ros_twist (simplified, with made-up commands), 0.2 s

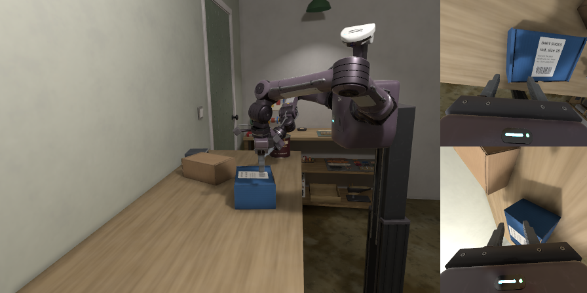R 471 -73 155, 70 41 -58, -64 1 -77, 40. L 484 223 187, 0 -18 -98, -2 -98 18, 60. Base. Camera 545 1281 519, 8 -97 -23, -100 -7 -5

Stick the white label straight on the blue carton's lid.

right_twist: {linear: {x: 0.000, y: -0.002, z: 0.000}, angular: {x: 0.00, y: 0.00, z: 0.00}}
right_gripper: {position: 0.040}
left_twist: {linear: {x: 0.026, y: 0.191, z: 0.050}, angular: {x: -0.27, y: 0.01, z: 0.00}}
left_gripper: {position: 0.060}
cmd_vel: {linear: {x: 0.000, y: 0.000}, angular: {z: 0.00}}
